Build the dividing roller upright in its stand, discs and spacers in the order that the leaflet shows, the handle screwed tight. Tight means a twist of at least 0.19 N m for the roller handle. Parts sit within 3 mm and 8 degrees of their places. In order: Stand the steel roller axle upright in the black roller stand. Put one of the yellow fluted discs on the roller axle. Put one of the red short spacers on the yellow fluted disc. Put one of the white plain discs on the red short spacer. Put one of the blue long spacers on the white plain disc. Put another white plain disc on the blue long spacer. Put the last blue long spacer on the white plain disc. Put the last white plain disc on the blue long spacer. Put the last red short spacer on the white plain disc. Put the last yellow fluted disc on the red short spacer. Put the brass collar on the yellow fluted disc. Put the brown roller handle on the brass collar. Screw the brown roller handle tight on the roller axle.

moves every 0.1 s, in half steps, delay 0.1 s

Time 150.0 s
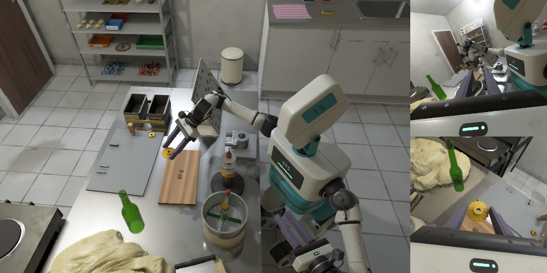C546 R449742461438571466452500588065e505735545 L555719370459507591590518539032e626773326

R604456503500472498500
R606460504500470498500e521484525
R608464506500470498500
R610468506501470496500
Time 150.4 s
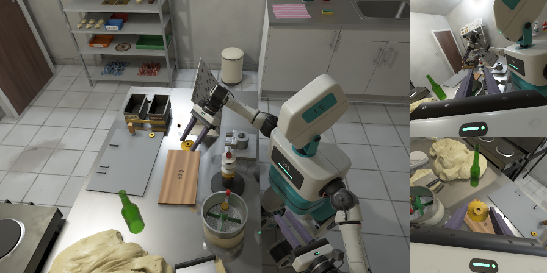C546 R472732462446571455435499576065e509732550 L555719370459507591590518539032e626773326

R610474504501468496500
R612478504500466498500
R614484507500466498500
R610490506500466498500
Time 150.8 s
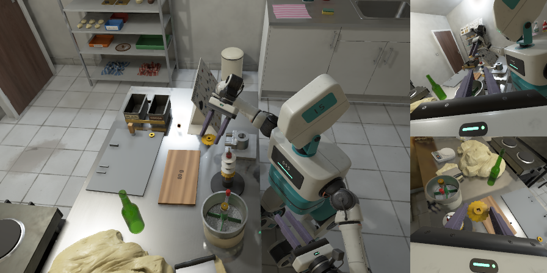C546 R496726464458571444419499559065e512731554 L555719370459507591590518539032e626773326

R598496505500470498500e514496514
R572502503500478498500
R542502501500486498500
R520502499501492496500
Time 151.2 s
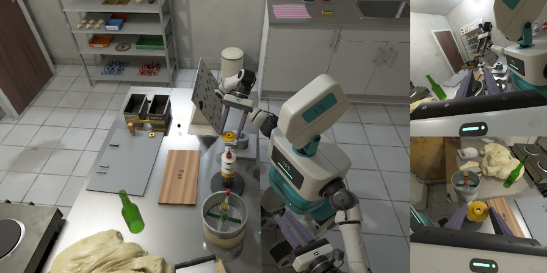C546 R517725466471571436409499541065e515730557 L555719370459507591590518539032e626773326

R510502499500496498500
R504500499
hold
hold
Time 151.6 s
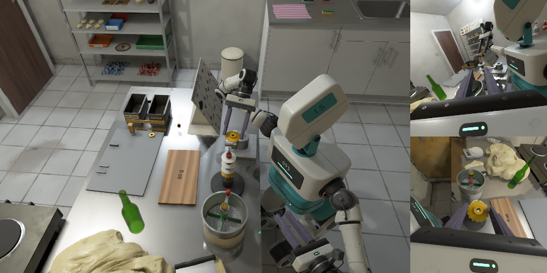C546 R520725466474572436407500537065e515730557 L555719370459507591590518539032e626773326

hold
hold
R496500487
R489500472
R482500455500500498500
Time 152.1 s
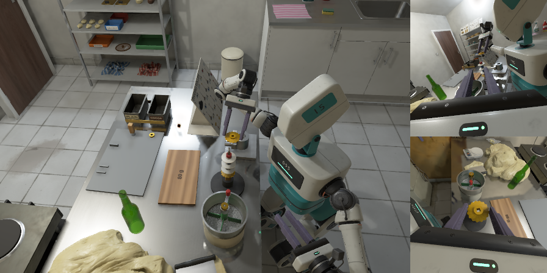C546 R519725464474572436407500537065e515730557 L555719370459507591590518539032e626773326

R479502445
R483508458
R489512476
R495514491
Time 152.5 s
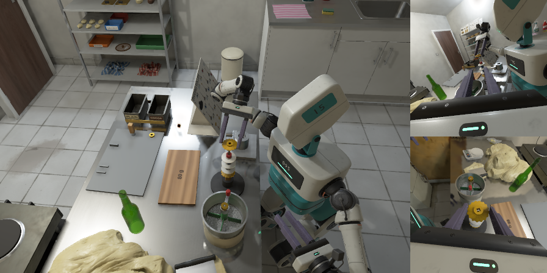C546 R515726454475572436407501537065e510727549 L555719370459507591590518539032e626773326

R500516498
R500516500
R500514502
hold
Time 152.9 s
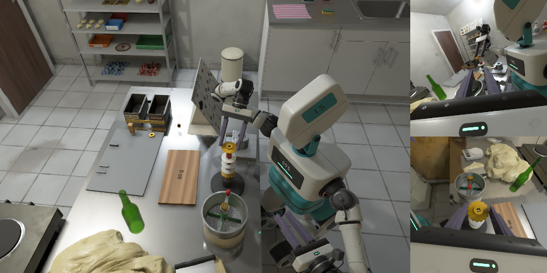C546 R515730454474572436407501538065e510729550 L555719370459507591590518539032e626773326

R500502500
hold
hold
R500508500
R500516500
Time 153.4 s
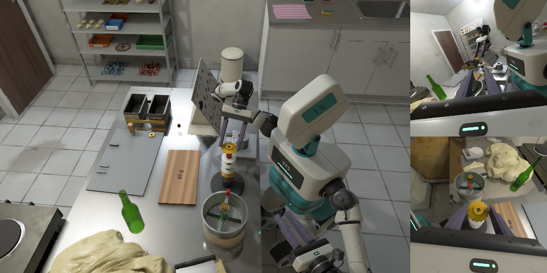C546 R515730454474572436407501537065e510730551 L555719370459507591590518539032e626773326

R500528500
R500536500
R500532500
R500522500500498500514
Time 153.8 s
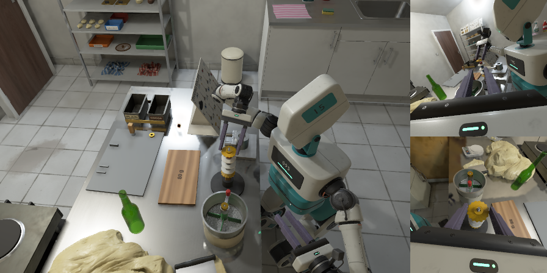C546 R515737454474572436407501538065e511733553 L555719370459507591590518539032e626773326

R502510500
hold
hold
hold
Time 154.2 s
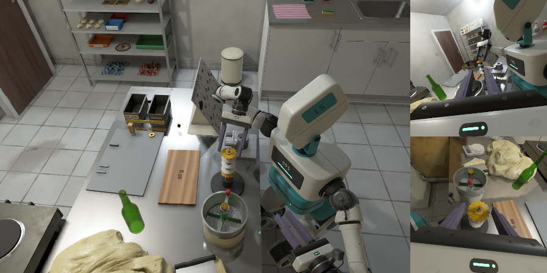C546 R515739454475572435407500537079e512734555 L555719370459507591590518539032e626773326

hold
R498486502500502500500
R496468503500504500500
R487442506500510500500e495464477
R474424511500516500500e496452471
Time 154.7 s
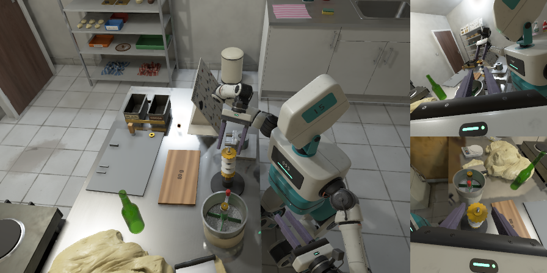C546 R514734454473572436408500539079e511733553 L555719370459507591590518539032e626773326

R453430518500526500500
R432448526500534500471
R420472530500538500500
R416490529500538502500
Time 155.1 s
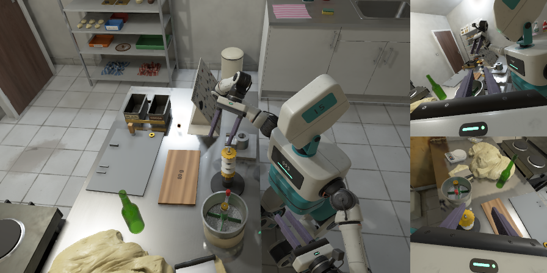C546 R503720459461572443418501557079e510724548 L555719370459507591590518539032e626773326

R414506529500538502500
R412516529500538500500
R409524531502538500500
R409530531502538502500
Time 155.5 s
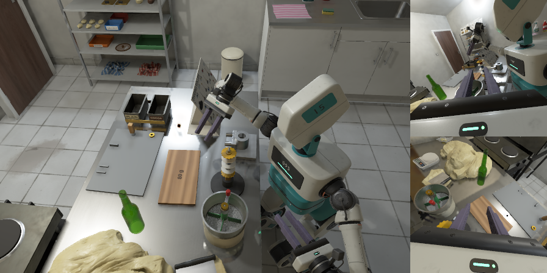C546 R483722465447573456437501578050e510725548 L555719370459507591590518539032e626773326

R411536531500538502500
R409540531500538502500
R409544531500538502500
R411546531500538502500
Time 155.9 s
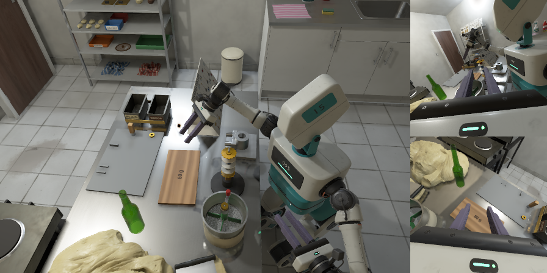C546 R463730471437573474462500593050e508728547 L555719370459507591590518539032e626773326

R413548533500538502500
R415550533500538502500e491510491
R419550536500538502500
R422548538500538500500
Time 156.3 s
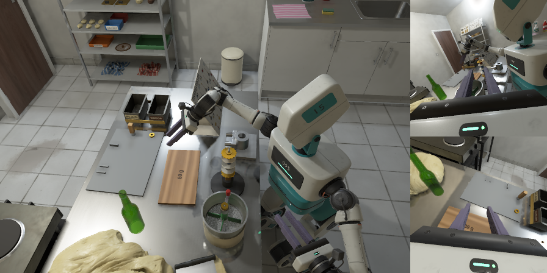C546 R444741478431572493490500600050e506731545 L555719370459507591590518539032e626773326

R428548539500536500500
R432548542500536502500
R438548546500538502500
R442548547502538502500
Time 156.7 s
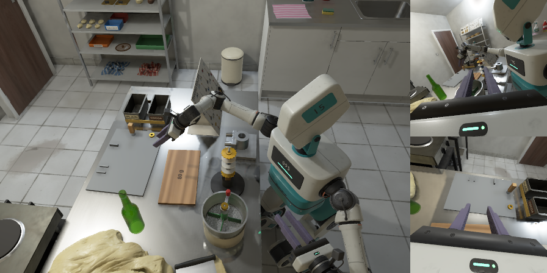C546 R428752488432573513519500598050e503734541 L555719370459507591590518539032e626773326

R447548550502538502500
R453548552500536500500
R458546557500536500500
R462546558500538502500
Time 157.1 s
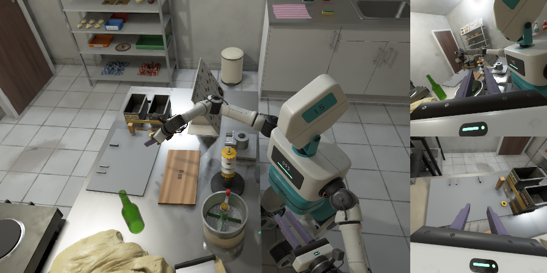C546 R417762499439573532546500589050e500737536 L555719370459507591590518539032e626773326

R468546560500538502500
R474546563500536502500
R481546568500536500500
R487544571502538500500
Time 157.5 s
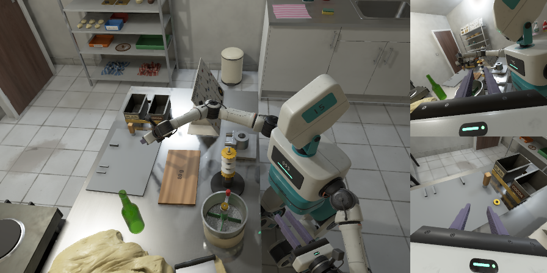C546 R410773513450572548569500572050e498740530 L555719370459507591590518539032e626773326

R493544574502538500500
R498542576500536502500
R504540577500534502500
R509536572500530500500
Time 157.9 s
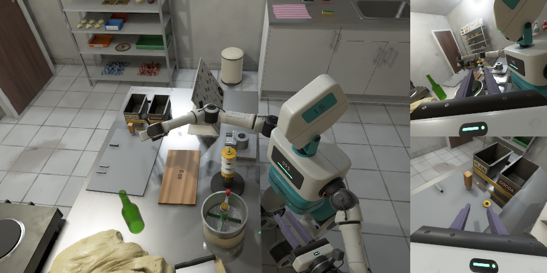C546 R409782529466572560587500550050e496744526 L555719370459507591590518539032e626773326

R510526550502522500500
R506514529502514500500
R504506515
R501502508500502500500
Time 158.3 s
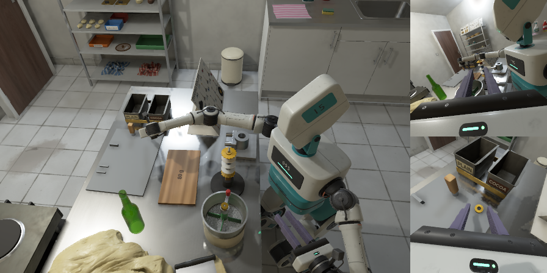C546 R410787539475572565593500536050e496746524 L555719370459507591590518539032e626773326

hold
R500500500
hold
hold
hold
